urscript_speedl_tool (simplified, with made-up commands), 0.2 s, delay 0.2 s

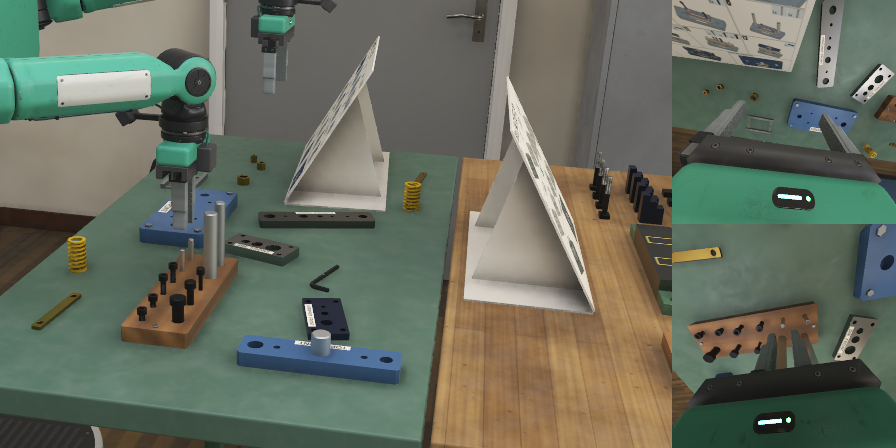R -199 477 1329, 0 100 0, 15 0 99, 22. L -93 350 1743, 0 100 0, -12 0 -99, 110. Base. Camera 582, 2 34 94, 100 -5 0

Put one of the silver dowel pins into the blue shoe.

right: speedl(in_tool([0.001, -0.006, 0.094, -0.01, -0.03, 0.00]), a=5)
right: rq_move(205)
left: speedl(in_tool([0.000, 0.000, 0.000, 0.00, 0.00, 0.00]), a=5)
left: rq_move(0)
set_base([0.000, 0.000, 0.00])
